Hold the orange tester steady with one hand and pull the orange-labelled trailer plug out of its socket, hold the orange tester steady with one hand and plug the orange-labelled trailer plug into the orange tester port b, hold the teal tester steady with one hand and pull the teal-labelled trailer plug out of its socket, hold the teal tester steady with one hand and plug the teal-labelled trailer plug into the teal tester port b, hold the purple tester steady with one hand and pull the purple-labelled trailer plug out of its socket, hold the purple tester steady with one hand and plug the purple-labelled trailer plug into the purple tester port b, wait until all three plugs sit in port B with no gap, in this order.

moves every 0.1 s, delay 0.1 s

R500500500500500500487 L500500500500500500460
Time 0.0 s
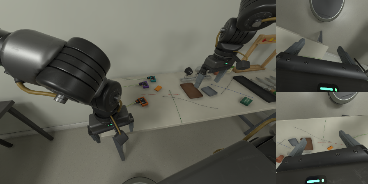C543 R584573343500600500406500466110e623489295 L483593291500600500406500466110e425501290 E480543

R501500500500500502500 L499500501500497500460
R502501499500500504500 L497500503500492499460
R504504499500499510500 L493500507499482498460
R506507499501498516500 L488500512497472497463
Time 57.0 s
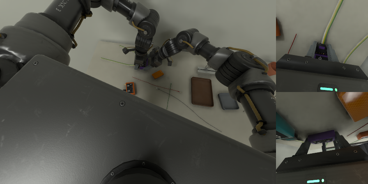C568 R514640357435576508489500401079e591572301 L501641353482598501507500600034e464541362 E525569

L516500498
R486505501
hold
hold
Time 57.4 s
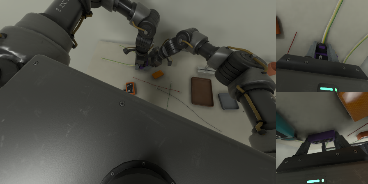C568 R514640357436576507489500401080e590572301 L502641353482598501507500600034e465541362 E525569

R489504500500502501500 L508500499500501498500
R492502500500503501500 L504500500500502500500
R494501500 L500499501500502502500e506495499
R496500500500503501517 L497499501500502502514
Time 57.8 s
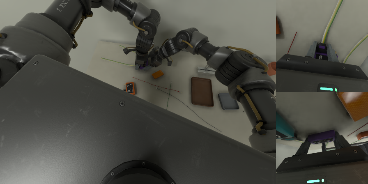C568 R514640357436576508488500401080e591572300 L502641353481598502509500600034e466540361 E525569

L497499500500501502511
R498500500500501500500 L498500500
hold
R501498500 L499499501
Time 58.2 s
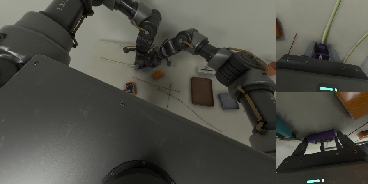C568 R513640357436576509486500401097e591572300 L501641353479598502510500600045e467539361 E525569

R503488499 L497489501
R505477499 L495478501500500499500e492477500
R506467499500499499500 L494467501500500495500
R507462498 L493461502499500490500
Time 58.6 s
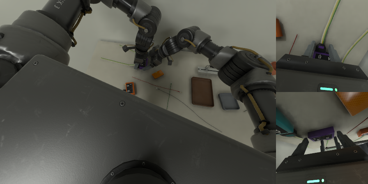C568 R515632356436576509486500401097e594569300 L499634353481598502510500600045e463532361 E525569

R510458499500499498500 L488457506498500487500
R514459498499499497500 L482458510498500486500
R518460498499498497500e514467500 L478461511498500486500
R520463497 L478464511499500486500
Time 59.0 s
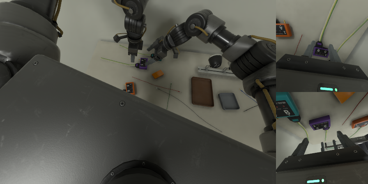C568 R520616356438578508488500401097e599558301 L493617357499600500510500600045e439522360 E525569

R517472497500499499500 L481473509499501490500
R512482498500499499500 L487482507499501493500
R507491499 L493492504
hold
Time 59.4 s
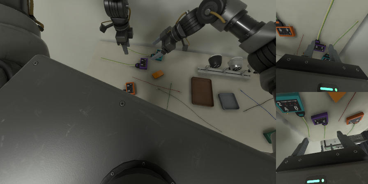C568 R525608355439579507489500401097e603551300 L488610360510599499511500599045e423520357 E525569

R500500500
hold
hold
hold
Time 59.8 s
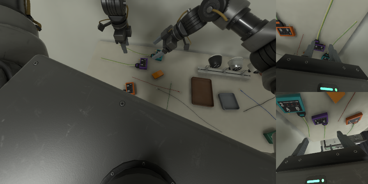C568 R525608355439579507489500401097e603551300 L487609360510599499511500599045e423520357 E525569

hold
hold
hold
hold
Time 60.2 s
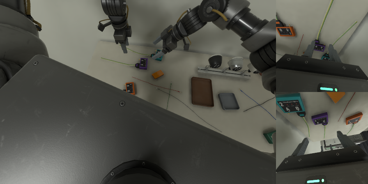C568 R525608355439579507489500401097e603551300 L487609360510599499511500599045e423520357 E525569

hold
hold
hold
hold
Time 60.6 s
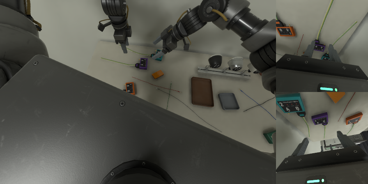C568 R525608355439579507489500401097e603551300 L487609360510599499511500599045e423520357 E525569

done
